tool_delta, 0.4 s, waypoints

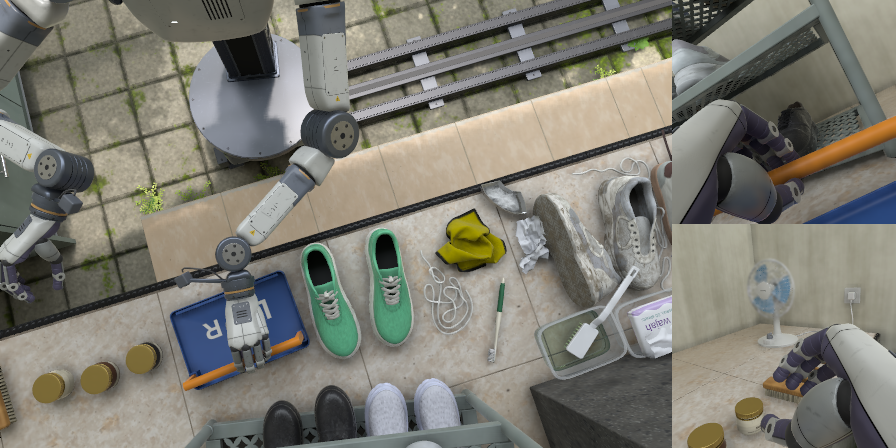R -534 864 -7, 9 57 -82, -78 -47 -41, 32, tips 14 23 124, 21 69 125, 5 70 125, -13 70 122, -27 72 109. L -182 981 -152, 4 68 -73, -25 72 65, 12, tips 16 -34 123, 23 -61 127, 5 -61 125, -13 -61 122, -26 -62 110. Base. Camera 1066, 0 99 13, 100 0 0

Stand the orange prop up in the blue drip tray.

R501499502500500500501t500499500m500500500r500500500l500499500 L493505506502503498488t500486496i498512496m500506498r500503499l498504499 B500501500
